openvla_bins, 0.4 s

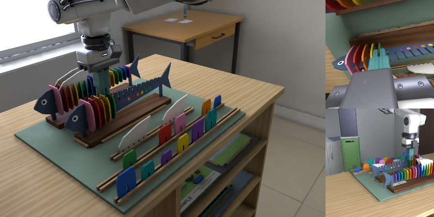R -159 -44 811, 2 88 47, 65 -37 66, 3. Camera 1259, -2 -88 -48

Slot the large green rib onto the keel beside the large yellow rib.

128 127 127 130 128 128 49
